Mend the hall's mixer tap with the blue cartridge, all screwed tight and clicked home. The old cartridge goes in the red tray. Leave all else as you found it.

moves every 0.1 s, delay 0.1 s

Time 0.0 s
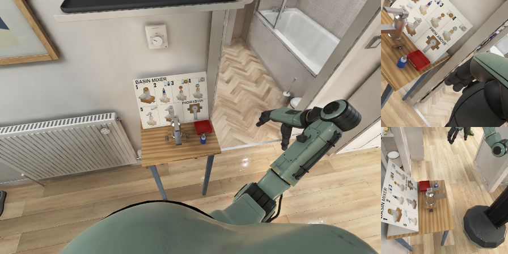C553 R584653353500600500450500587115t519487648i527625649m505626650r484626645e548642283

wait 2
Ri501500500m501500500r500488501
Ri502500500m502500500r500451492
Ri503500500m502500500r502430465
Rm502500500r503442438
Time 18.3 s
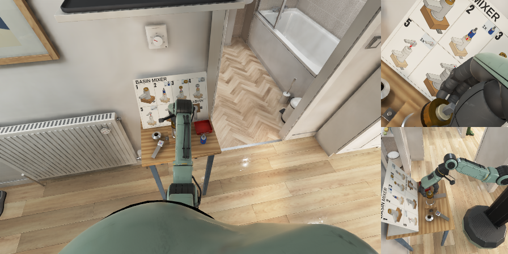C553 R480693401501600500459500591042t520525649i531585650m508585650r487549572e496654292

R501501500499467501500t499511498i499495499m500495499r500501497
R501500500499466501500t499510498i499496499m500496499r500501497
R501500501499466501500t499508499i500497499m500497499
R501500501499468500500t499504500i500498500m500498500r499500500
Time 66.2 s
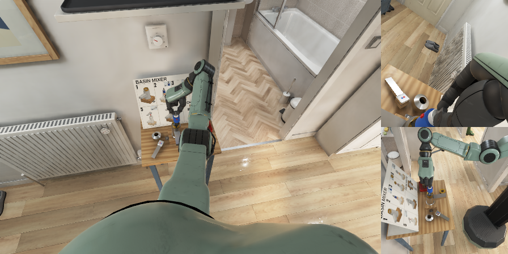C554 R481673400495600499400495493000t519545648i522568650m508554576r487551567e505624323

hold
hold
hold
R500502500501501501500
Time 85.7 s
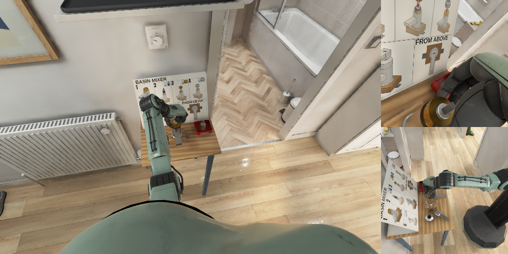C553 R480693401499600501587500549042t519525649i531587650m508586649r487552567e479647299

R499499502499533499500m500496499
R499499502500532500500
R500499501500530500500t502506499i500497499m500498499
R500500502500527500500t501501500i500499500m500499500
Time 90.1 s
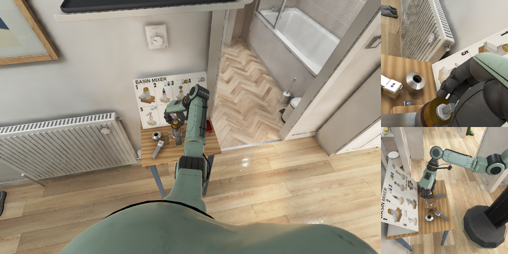C554 R480693401500600500412500548042t519525649i531586650m508586650r487550571e502642307

R500500500500535500500t501505499i499497499m500499499
R500500500501535500500t501508499i499496499m500498499r500501499
R499500500501534500500t501512498i499494499m500495499
R499499500500533500500t502518496i499491498m500492498
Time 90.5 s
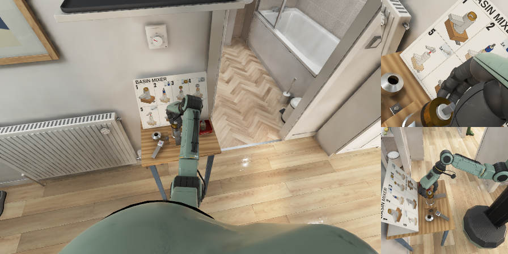C553 R480693401499600500454500589043t519525649i531587650m508586649r487551568e497654292

R500499500500532499500t502520496i499490498
R499500500500532499500m500492498
R499500500500532499500t502518496r500501499
R499499500500532499500t502517497i499491499
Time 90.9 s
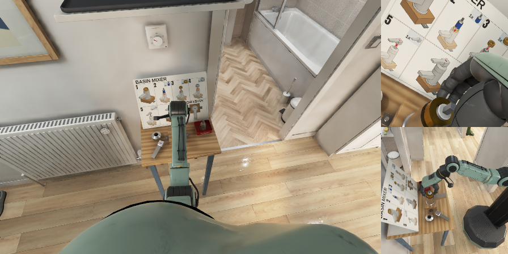C553 R480693401499600500502500600042t519525648i531586650m508586650r487551568e492656287

R499499500500532499500t502516497i499492499m500493498
R500500501500533499500t502515497
R500500501500533500500t502513498i499493499m499494499
R499500500499533500500t502512498i499494499m499496499
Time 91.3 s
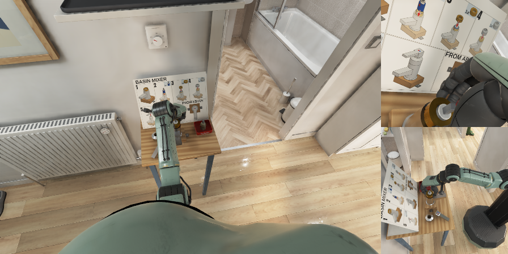C553 R480693401499600501550500586042t519525648i531586650m508586650r487552567e486655290

R499500500499535499500t502511499i499495499
R500500500499537499500t502509499m500496499
R500500500499538499500m500497499
R499500500498535499500t502509499i499496499
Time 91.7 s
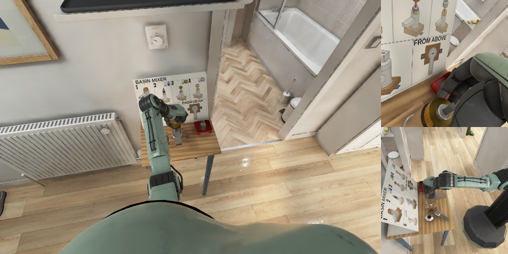C553 R481693401499600502588500547043t519524649i531586650m508586650r487552567e479647300

R499500500498532500500
R500500500499532500500t502508499
R500500500499530500500t501504500i500498500m500499500
R500500500498526500500t501500500i501500500m500501500
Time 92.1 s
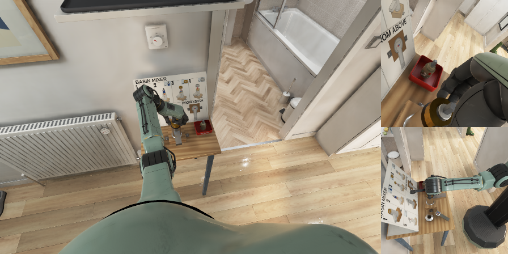C553 R480693401500600502600500500043t518524649i530587650m508587650r487552567e474633313

Rt500499500i500501500
R500500500499494500500m500501500
R500500499499479500500t500499500i500501500
R500499498499472500500t500498500i500502500m500501500
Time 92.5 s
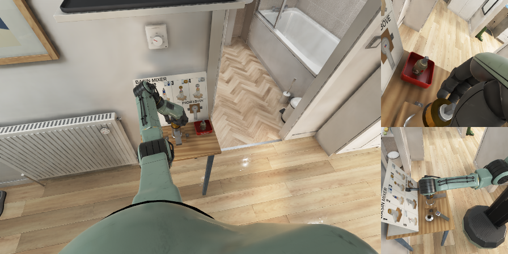C554 R480693401500600500600500503046t518523649i531588650m508588650r487552567e474634313

R500500498500470500500t500496500i500505500m500504500
R500501499500470500500i500504500
R500501500500468500500t501498500r500498505
R500501500500465500500t501500500r500497508
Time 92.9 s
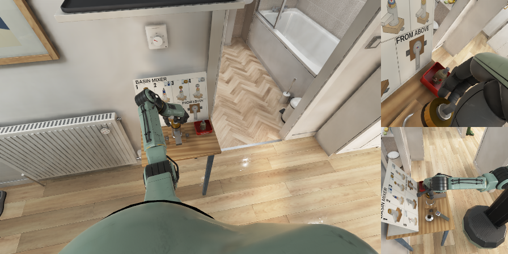C554 R480693401500600500587500549054t518519649i531592650m508592650r487551568e479646300

R500501499500463500500r500497508
R500500499501464500500r500499506
R501500500501466500500r500500504
R500501500500467501500r500500503
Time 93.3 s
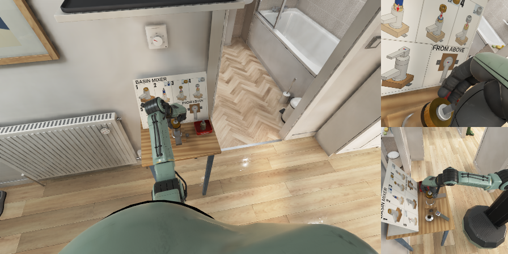C553 R480693401501600500554500584054t519520649i531592650m508592650r487548577e484653292

R500501500500467501500
R501501500500467501500
R501501500500468501500
R500500500500468501500
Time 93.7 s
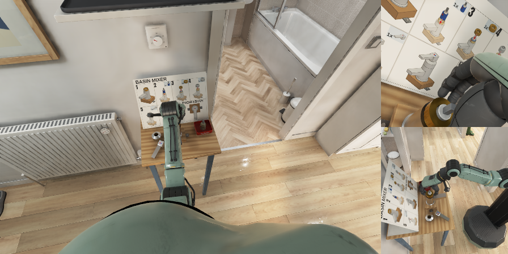C553 R480693401501600500506500600054t519520649i531592650m508592650r487548579e490656287

R500500500500468501500
R500501500500468501500
R500501500499467501500
R500500501499467501500
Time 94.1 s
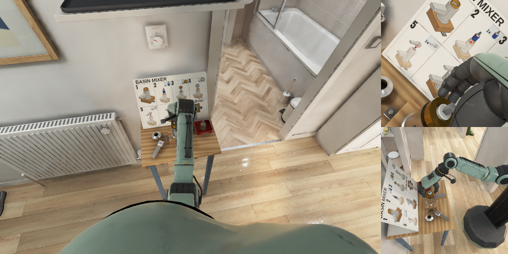C553 R480693401501600501452500588054t519520649i531592650m508592650r487548579e497654292

R500500501499466501500
R500500500499465501500
R500500500499465501500
R500500500499467501500
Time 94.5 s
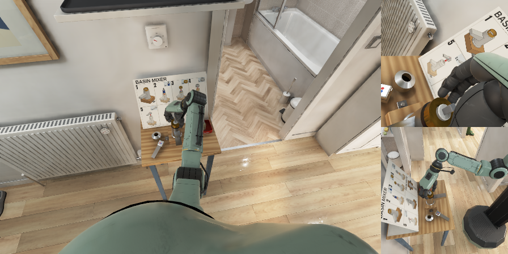C553 R480693401501600501414500552054t519520649i531592650m508592650r487548579e501645304

R500499500499468501500
R500499500499470500500t500503500i500498500m501498500
R500499500499473500500t500506500i500495500m501495500
R500499499499478500500i500494500m500495500
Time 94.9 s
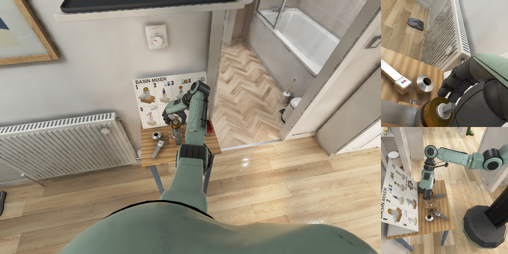C553 R480693401500600501400500508049t519522649i531590650m508590650r487548579e503631318

R500499499499496500500t500501500i500499500m500499500
R499499500500516500500t501510498i499495499m500496499r500500499
R500499499500526500500t502523495i499490498m500491497r500500497
R500499498500530501500t503531491i499485496m499487495r500500496
